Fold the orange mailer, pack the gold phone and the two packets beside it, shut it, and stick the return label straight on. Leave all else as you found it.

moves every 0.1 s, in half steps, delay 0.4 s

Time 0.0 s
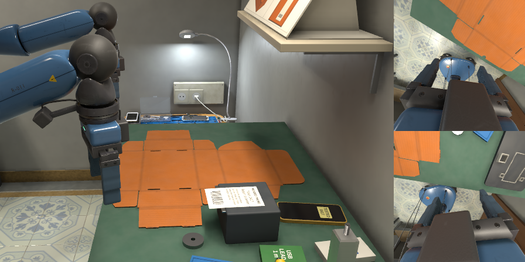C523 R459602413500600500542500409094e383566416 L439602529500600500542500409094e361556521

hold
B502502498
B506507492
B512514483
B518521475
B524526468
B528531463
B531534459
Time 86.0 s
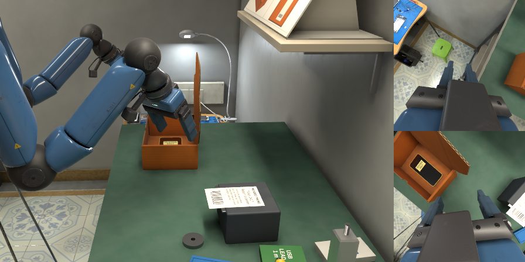C523 R491605479530588536578499437084e417606439 L448613609557578525540500408029e367606543

R592510424497524501500
R593514426500524500500
R595518427501524498500
R594524429498522499500
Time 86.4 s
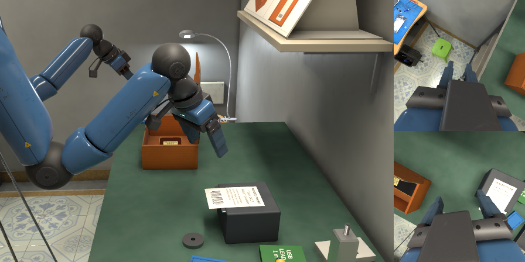C523 R510605462534590529564501423084e429603436 L448613609557578525540500408029e367606543

R594530431498522499500
R593532433498522499500
R593534433498522499500
R593536433499522497500
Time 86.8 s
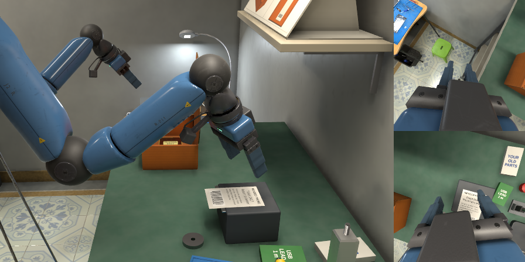C523 R531608446538590522549501413084e441598432 L448613609557578525540500408029e367606543

R591536432501522498500
R587532435500522500500
R583530439498520499500
R554520459499512497500
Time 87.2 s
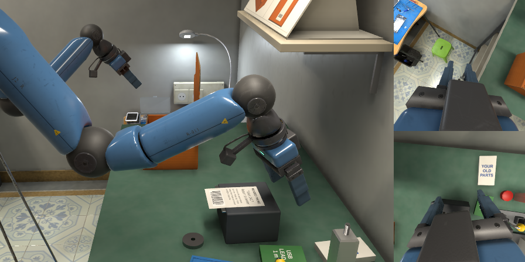C523 R551616431540590515534500406084e453590428 L448613609557578525540500408029e367606543

R519506482
hold
hold
R499500502
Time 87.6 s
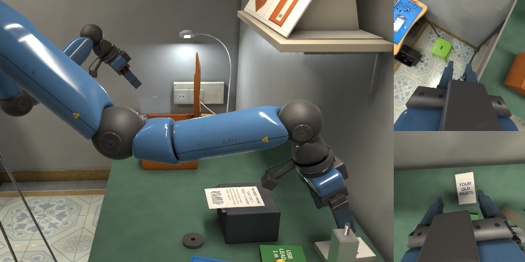C523 R570623417542590509519501402084e467577423 L448613608557578525540500408029e367606543

hold
R502502501
R502502501
hold
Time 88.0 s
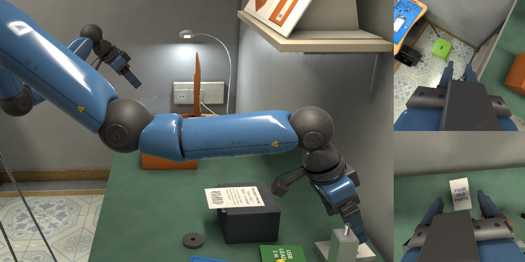C523 R573624415543590508518500402084e468575422 L448613609557578525540500408029e367606543

hold
R507524503500502500489
R514550504
R512560503
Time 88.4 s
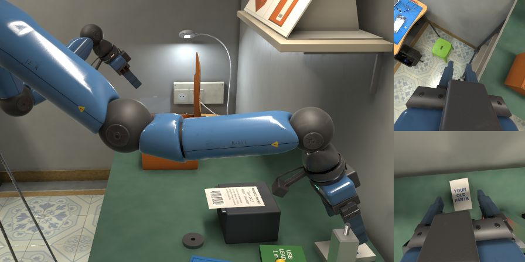C523 R573624415543590508518500402084e469575422 L448613609557578525540500408029e367606543

R508554502
R502538501
R500516500
R498504499
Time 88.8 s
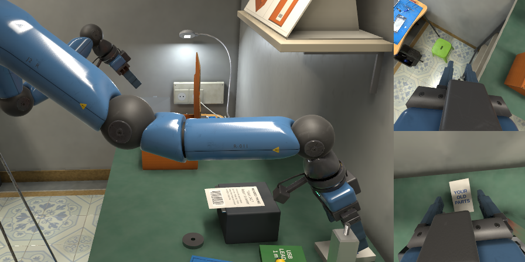C523 R574630416543590508517500401084e470573422 L448613609557578525540500408029e367606543

hold
hold
hold
hold
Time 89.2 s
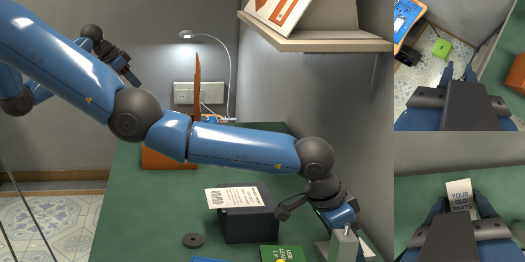C523 R576639416543590508517500401073e472570422 L448613609557578525540500408029e367606543

hold
R498498499
hold
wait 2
R501498498500500500497
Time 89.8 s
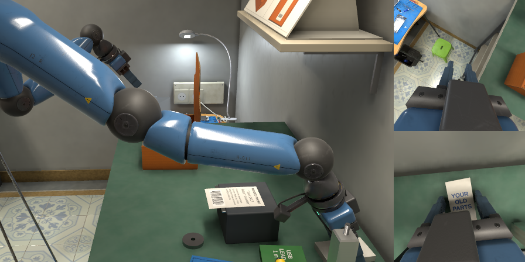C523 R575639416543590508517500401073e472570422 L448613609557578525540500408029e367606543

hold
hold
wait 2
R497500501500500500497
hold
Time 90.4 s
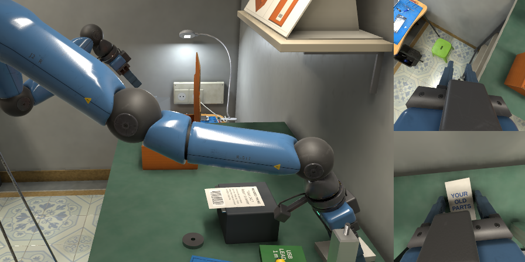C523 R575638416543590508517500401073e472570422 L448613609557578525540500408029e367606543

R500500500500500500497
hold
R500498500500500500497
hold
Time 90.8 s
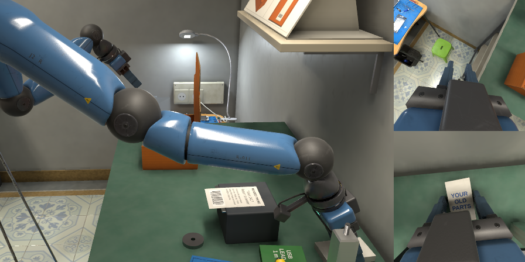C523 R575639416543590508517500401067e472570422 L448613609557578525540500408029e367606543

R500500500500500500497
hold
R500500500500500500497
hold
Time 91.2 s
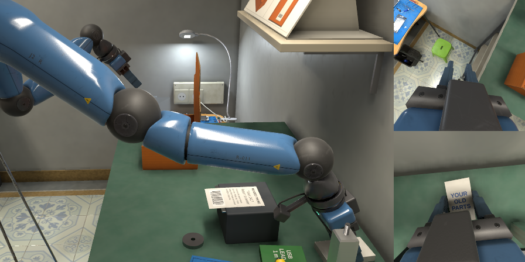C523 R575639416543590508517500401061e472570422 L448613609557578525540500408029e367606543

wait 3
R494452499
R486406502
R465402515
R442420530
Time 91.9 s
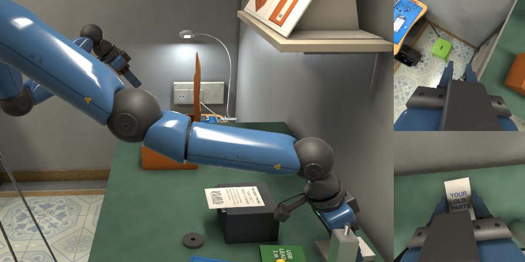C523 R575639416543590508517500401057e472570422 L448613609557578525540500408029e367606543

R424444546
R412464556500502500500
R405474562
R403476563500504500500
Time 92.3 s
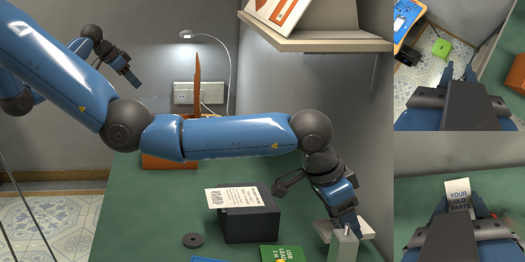C523 R572624417543590508517500401057e467577423 L448613608557578525540500408029e367606543

R402478565
R402478565499502502500
R402480565499502502500
R402486565
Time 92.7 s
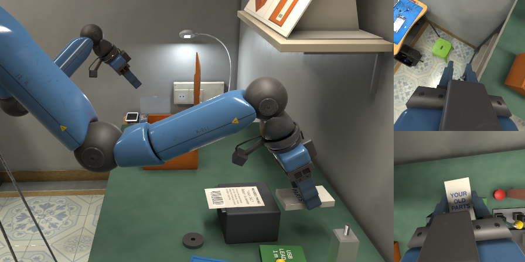C523 R553614429544590507516500401057e453590429 L448613609557578525540500408029e367606543

R402492565502502501500
R402498565502504501500
R399502566
R399506566499502502500
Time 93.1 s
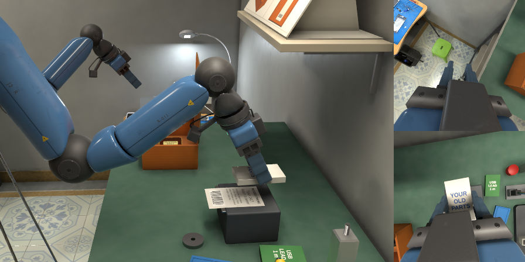C523 R532609443544590505513499401057e438599435 L448613609557578525540500408029e367606543

R402508565499502502500
R404508566502502501500
R406508571502502501500
R414508577500504500500
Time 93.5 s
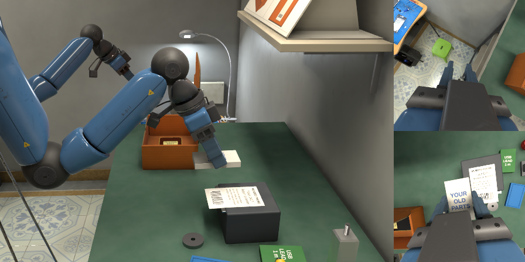C523 R510609457544590505511500401057e423605438 L448613609557578525540500408029e367606543

R434506591
R457506603501502503500
R479506613501502503500
R497506617
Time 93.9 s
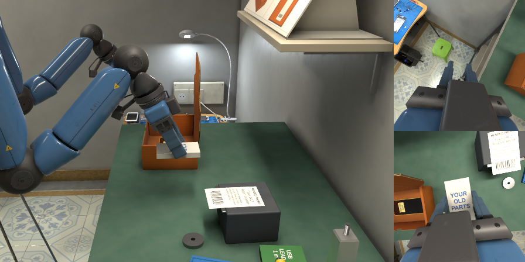C523 R489610472544590504509500400057e409607438 L448613609557578525540500408029e367606543

R505504619502502501500
R506504620
R507504618500502500500
R508506616
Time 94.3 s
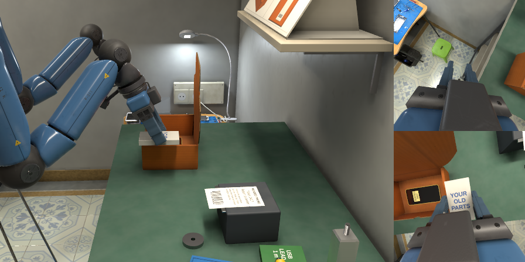C523 R479612493544590503507500400057e410606444 L448613608557578525540500408029e367606543

R510522608502502501500
R515546593
R513576563
R509596533
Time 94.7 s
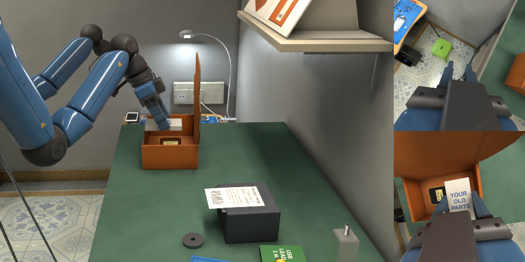C523 R480613519544590502505499400057e417601461 L448613609557578525540500408029e367606543

R506580511
R502544501
R500518500
R500506500
